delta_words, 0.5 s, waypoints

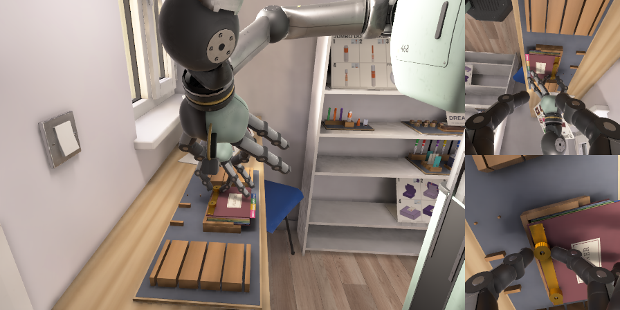R -46 383 692, 0 100 -1, 97 0 -26, 19, tips 0 -20 144, 23 96 134, 0 17 146, -23 92 138. L -19 184 429, 6 82 57, -100 0 10, 30, tips 0 25 145, 23 -103 129, 0 -23 146, -23 -102 129. Base. Camera 455, 0 38 92, 100 0 0

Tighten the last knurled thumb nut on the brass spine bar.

R right 1 away 1 ccw 50 close 2t500501501i500507494m500500501r500511491 L up 1 away 1 tipaway 0 open 1t500500500i500500501m500500500r500500500 B500500500
